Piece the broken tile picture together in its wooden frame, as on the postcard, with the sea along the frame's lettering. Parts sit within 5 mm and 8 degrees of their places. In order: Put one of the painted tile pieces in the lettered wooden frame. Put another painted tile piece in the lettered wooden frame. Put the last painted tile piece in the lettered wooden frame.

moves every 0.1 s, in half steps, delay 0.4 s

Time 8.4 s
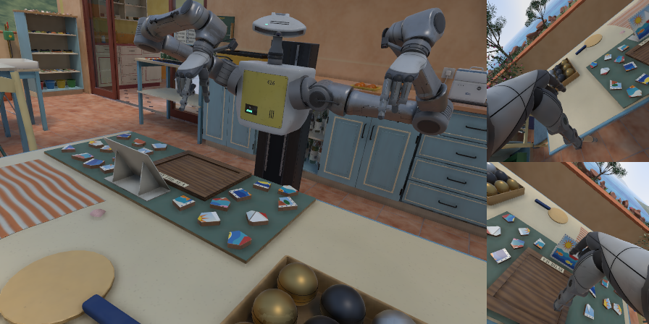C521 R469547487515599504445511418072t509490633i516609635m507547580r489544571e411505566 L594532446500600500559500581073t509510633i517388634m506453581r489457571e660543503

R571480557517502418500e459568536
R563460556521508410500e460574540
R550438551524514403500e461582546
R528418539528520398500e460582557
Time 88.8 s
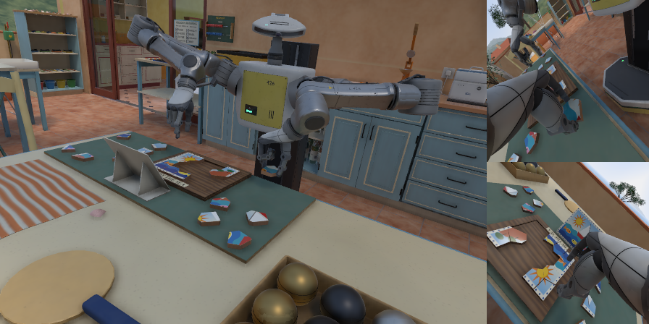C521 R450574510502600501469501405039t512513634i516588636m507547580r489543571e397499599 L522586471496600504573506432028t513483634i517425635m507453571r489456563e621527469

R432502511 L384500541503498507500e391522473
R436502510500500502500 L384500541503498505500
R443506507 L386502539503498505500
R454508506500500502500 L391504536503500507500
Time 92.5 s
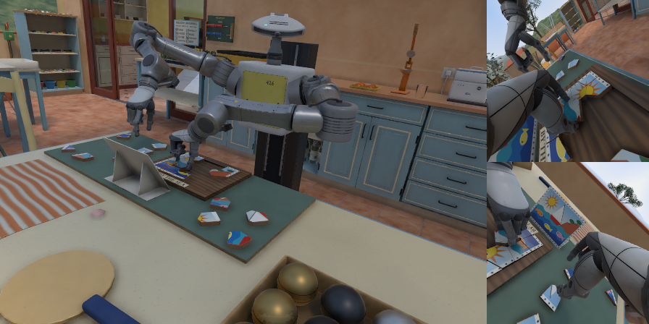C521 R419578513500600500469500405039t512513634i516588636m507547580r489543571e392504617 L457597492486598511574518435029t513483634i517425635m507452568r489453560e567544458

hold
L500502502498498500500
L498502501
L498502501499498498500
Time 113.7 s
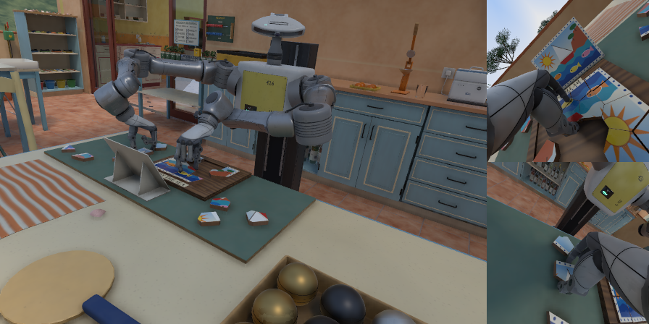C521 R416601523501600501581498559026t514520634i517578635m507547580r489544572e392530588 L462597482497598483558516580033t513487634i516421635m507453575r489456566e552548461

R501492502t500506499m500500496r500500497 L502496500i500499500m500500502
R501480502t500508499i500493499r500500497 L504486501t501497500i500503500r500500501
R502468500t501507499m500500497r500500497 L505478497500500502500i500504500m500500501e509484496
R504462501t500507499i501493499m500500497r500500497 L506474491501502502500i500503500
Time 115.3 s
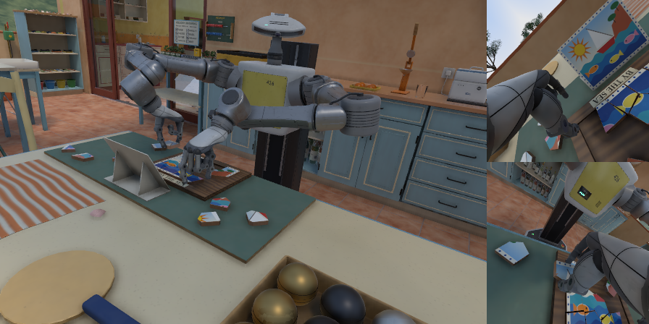C521 R448588512504600504582495558023t514523634i516577636m507547571r489545563e401524572 L476590444497600492570508571041t512489634i516409635m507453580r489457571e585537458

R567512478501502494500t500507499e532518460 L524512434502510499500
R542514487t500507499e523516470 L516512458502510499500
R522514493t500507499e511516486 L507512479502508499500
R511512498t500507499e506516491 L504512493
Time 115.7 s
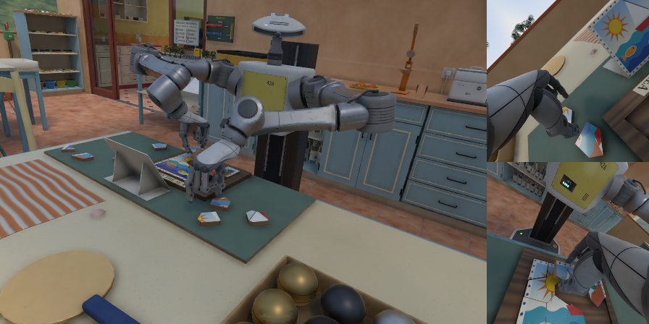C521 R470589505506600506582492557023t514523634i516577636m507547571r489546563e410525560 L484592423497600497576504565041t512489634i516409635m507453580r489457571e592535459

R503510503t500507499e500516498 L500510500
R499508504t500507499e500510498 L500508502500500500500
Rt500507499e500506500
R500500502t500507499
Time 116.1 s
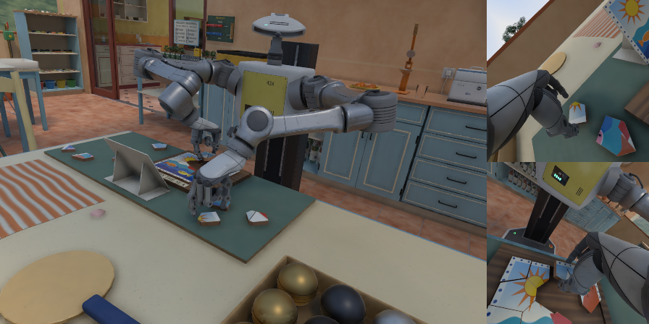C521 R476592502507600506582491556023t514523634i516577636m507547571r489546563e413528556 L486595416498600499580502560041t512489634i516409635m507453580r489457571e592535459

Rt500507499
Rt500507499
Rt500507499
Rt499507499
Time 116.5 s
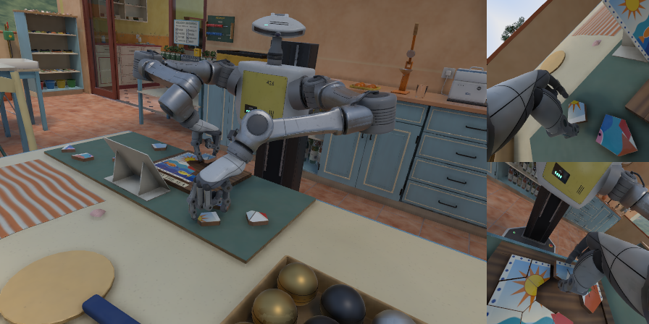C521 R476594502508600506582490556023t514523634i516577636m507547571r489546563e413529556 L486596416498600499580502560041t512489634i516409635m507453580r489457571e592536459

Rt499507499
R497498503t499507499 L499498506
Rt499507499
Rt499507499
Rt499507499
Rt499507499
Rt499507499
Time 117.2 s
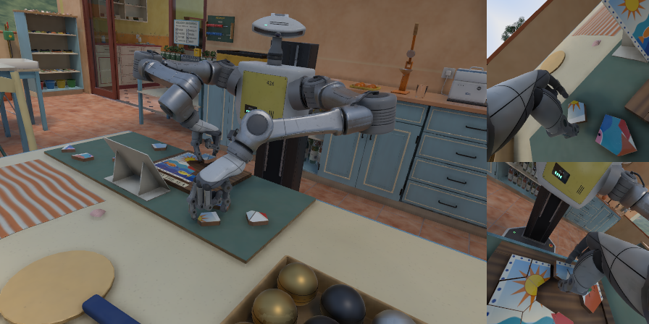C521 R476594502508600506582490556023t514523634i516576636m507547571r489546563e413529556 L486596417498600499580502560041t512489634i516409635m507453580r489457571e592536459

R500502502500500498500t499507499 L497502503
R498504501500498498500t499507499 L497506503
Rt499507499 L499510504500502500500
R498502501t499507499 L499512504
R500504502t499507499 L499512504
R500508502t499507499 L499512504
R500512502t499507499 L499508504
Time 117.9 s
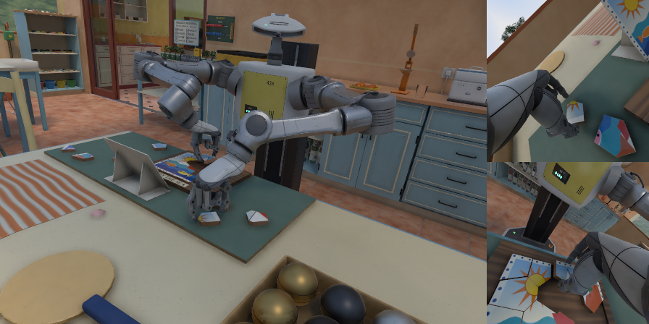C521 R476594502508599506582489557023t514523634i516577636m507547571r489546563e413530556 L486598417498600499580502560041t512489634i516409635m507453580r489457571e592537459

R499514504t499507499 L501504502
R499510506t499507499
R499504506t499507499
R499500506t499507499
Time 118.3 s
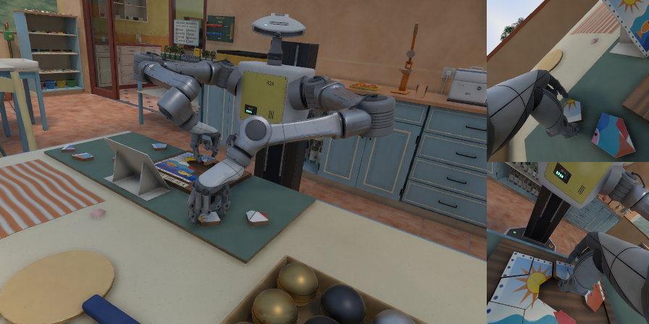C521 R476596502508599506582490557023t514523634i516577636m507547571r489546563e413531555 L486600417498600499580502560041t512489634i516409635m507453580r489457571e592538459

R501500506t499507499
Rt499507499e502496499
Rt499507499
Rt499507499
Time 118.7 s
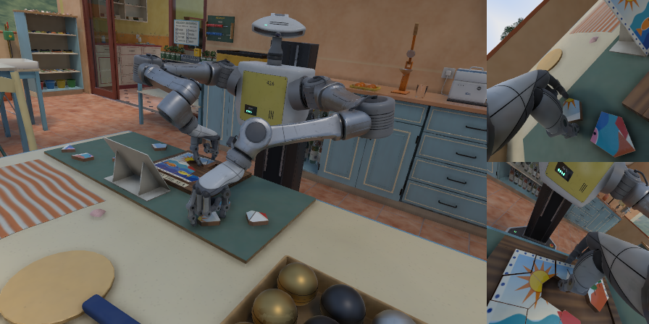C521 R475598502508599506582490557023t514523634i516577636m507547571r489546563e412532556 L486601417498600499580502560041t512489634i516409635m507453580r489457571e592539459

Rt499507499
Rt499505499i501495499 Lt500499500i500502500
Rt499502500i500498500 Lt501496500i500505500
Rt500499500i500501500 Li500505500
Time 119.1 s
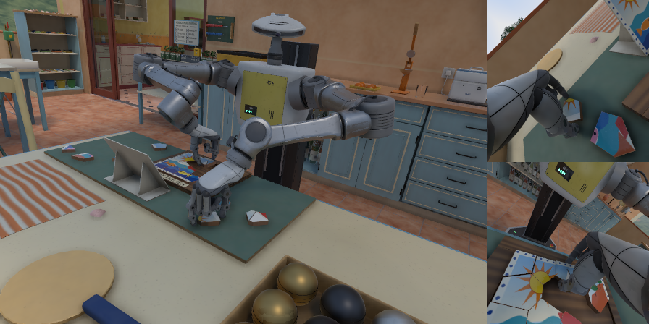C521 R475598503508599506582490557023t514522634i517576636m507547571r489546563e412531556 L486601417498600499580502560041t512489634i516409635m507453580r489457571e592538459

Li500505500
Rt500499500i500501500 Lt500498500i500505500
Rt500498500i500501500 Li500505500
Rt499496500i500503500 Lt500498500i500505500
Rt499493500i500506500m500500503r500499502 Lt501497500i500499500
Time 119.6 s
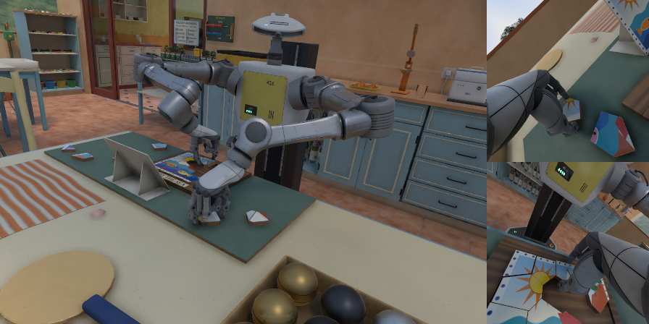C521 R476598503508599506582490557025t514522634i517578636m507547571r489546563e412531556 L486601417498600499580502560034t513485634i516416635m507453580r489457571e592538459

Rm500499506r500498505 Lt500498500i500503500
Rt499494500i500502500m500500506r500499506 Lt500494500i501508499m500500497r500499498
R500498502m500500505r500499505 L500496502t500493500i501511499r500500497
R500490502 L499484504t501490499i501511498m500500496r500500497
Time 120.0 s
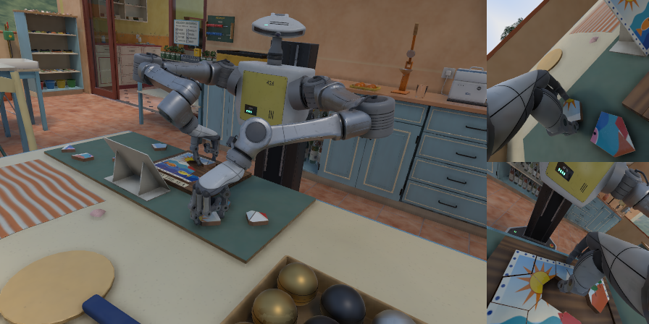C521 R476598503508599506582490557029t513520634i516581636m507547572r489545564e412531556 L486601417498600499580502560032t513484634i516418635m507453580r489457571e592538459

R497482503m500500502r500500502 L499470504t501489499m500500497r500500497
R493474504500502500500t501503500r500500501 L499460504t501489499m500500497r500500497
R483472504500506500500t501503500i500498500 L498458508498504500500t501489499m500500497r500500497
R460474505500512500500t501505500 L495460521498516501500t501489499m500500497r500499497e501474502
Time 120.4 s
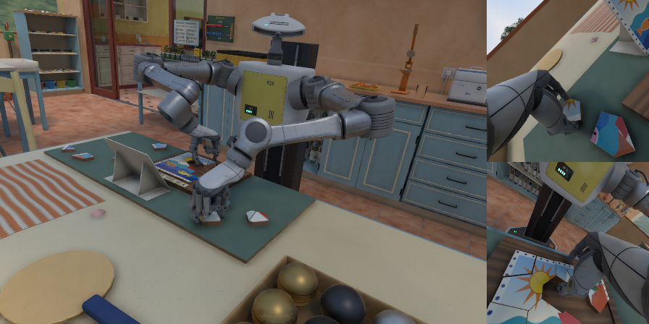C521 R475597503508599506582490557035t513514634i516583636m507547579r489543570e412531556 L486600417498600499580502560031t513484634i517421635m507453577r490456568e592538459

R433478505498516501500i500495499e471486536 L491462539498526501500t501489499m500500497r500499497
R404480507497520503500t500500499i500500499e465482545 L484468568499536504500t501489499m500500497r500499497
R386482506497520503500t500500499i499500500e464486549 L478472597499542504500t501489499m500500497
R375494510500520502500t500501500i500502500e466500550 L475484617499544504500t501489499m500499498r499499498
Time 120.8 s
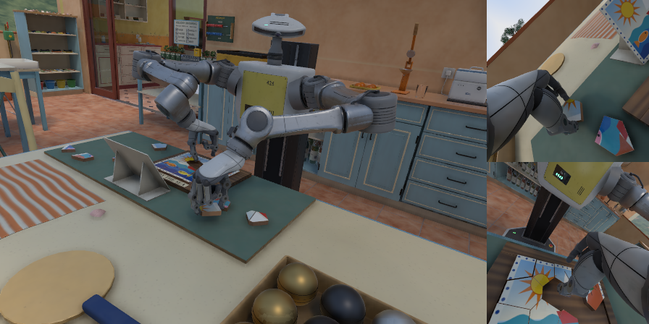C521 R471592503508599506584490553031t513517634i516582636m507547580r489543571e410528559 L485592419498600498583503556031t513484634i516421635m507453573r489456564e593533459

R371498507499520504500 L471490627501544504500t501489499m500499498
R369500507499520504500 L470496631501546504500t501489499m500499499r500499499
R371500507499520504500 L469498633501546504500t501489499
R373502508499520504500e487506522 L469498633503546505500t501489499r500499500
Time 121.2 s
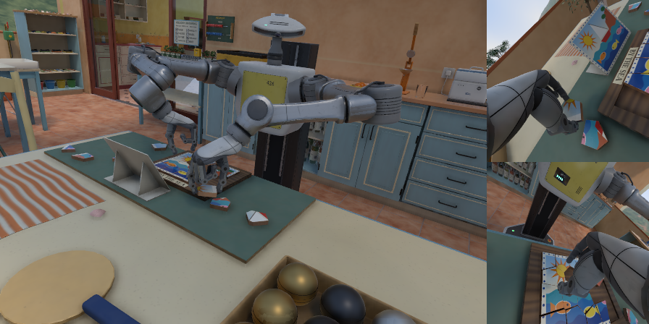C521 R446589504508600503592492539029t513519634i516581635m507547580r489543571e402525570 L480587439494600498596506527031t513484634i516421635m507452569r489454561e595529460

R377506507499522506500e491504512 L470500631503544505500t501489499
R392508506499522506500e494506507 L470502629503544505500t501489499
R410512506499520506500 L471506625503546505500t501489499
R440514503499518506500 L474510611503546505500t501489499
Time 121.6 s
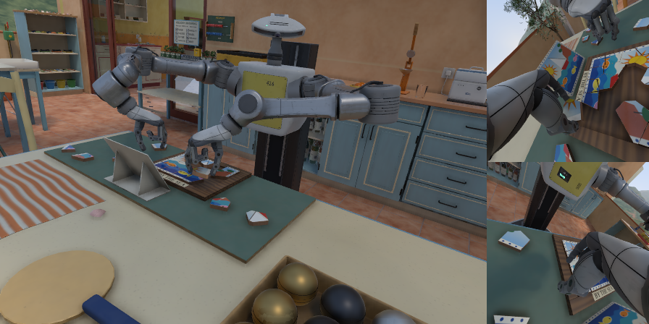C521 R422590505506600501596493527028t514520634i517582635m507547580r489543571e397527578 L475587463491600500600509500031t513484634i516420635m507452568r489454560e592530459

R465516502499516504500 L479514592503544505500t501489499
R485516501499510504500 L487514565503540505500t501489499
R496512501500506502500 L493516539503536503500t501489499
R502508500 L497516520504526501500t501489499
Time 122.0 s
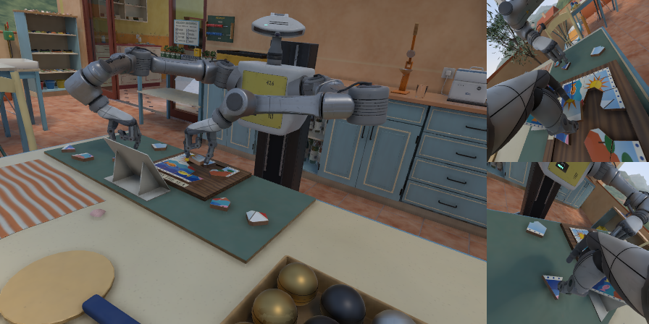C521 R403592505504600500599496513028t514520634i517582635m507547580r489543571e395529581 L468588487488599504594512468031t513484634i516420635m507452568r489453560e583532458

R502506500 L500514508504514501500t501489499
L501510502t501489499
L501506502t501489499
L500502502t501489499
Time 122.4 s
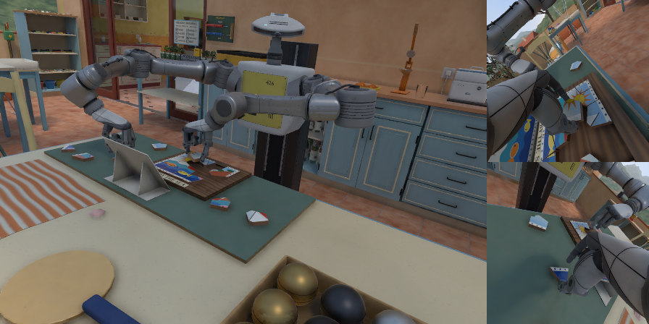C521 R401595505503600500600497507028t514520634i517582635m507547580r489543571e395530582 L466591497488599508583515446031t513483634i516420635m507452568r489453560e577534458

Lt501489499
Lt501489499
Lt501489499
Lt501489499
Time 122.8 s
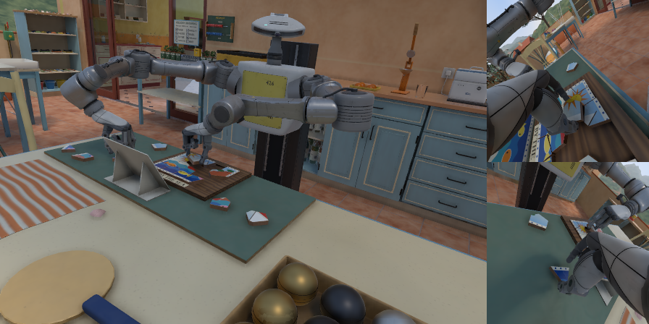C521 R401596505503600500600497507028t514520634i517582635m507547580r489543571e395530582 L466593497488599510582516445031t513483634i516420635m507452568r489453560e576536457

Lt500489499
L504498501t500489499
R504498501 Lt500489499
Lt500489499
Lt500489499
Lt500489499
Lt500489499
R501500502 L501500502498502500500t500489499
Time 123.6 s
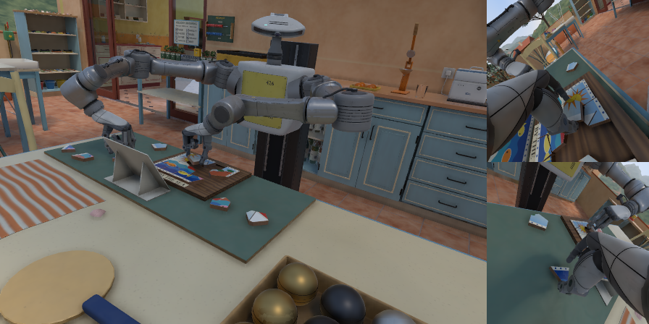C521 R401596505503600500600497507028t514520634i517582635m507547580r489543571e395530582 L466593497488599510582516445031t513483634i516420635m507452568r489453560e577536457

R503504503501500502500 L500502502499506498500t500489498
R504510501 L497502503499508498500t500489498
R504512501 L497500503499508498500t500490499
R504514501 L500502502t500490499
R503512503 L501506502t500489499
